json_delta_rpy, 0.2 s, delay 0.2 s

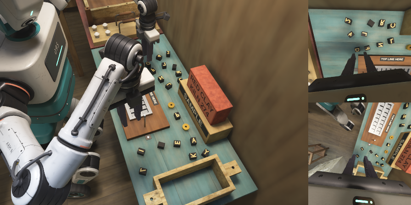R 398 -250 268, 0 0 -100, 88 47 0, 33. L 456 205 85, -1 -1 -100, 46 -89 0, 33. Base. Camera 437 -598 845, 4 57 -82, 100 -4 3

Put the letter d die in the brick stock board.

{"left": {"position": {"x": -0.1, "y": 0.5, "z": -3.7}}}
